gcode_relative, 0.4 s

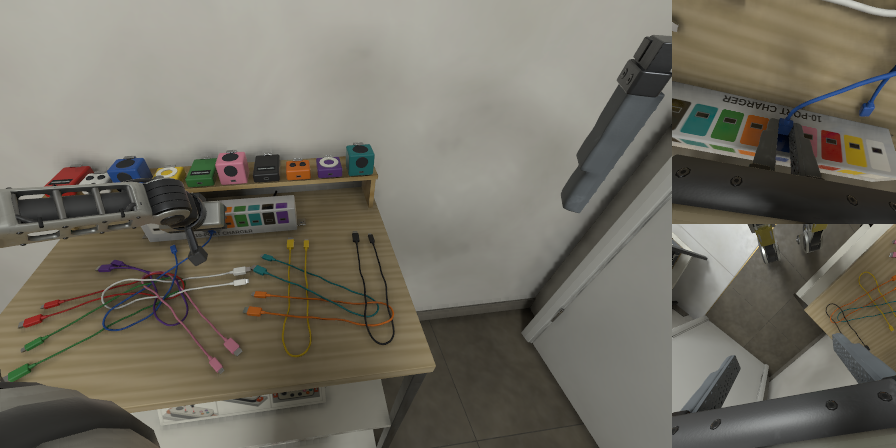R 326 -102 392, 0 0 -100, 0 100 0, 110. L 443 499 51, 50 32 -80, -53 85 0, 15. Base. Head 25 42. Camera 116 36 504, 67 31 -67, 42 -91 0

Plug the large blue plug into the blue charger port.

T2 G91 G1 X0.8 Y0.2 Z4.3 A0.0 B0.0 C-0.2 S24.9
M100 (base) -0.3 -0.2 0.0
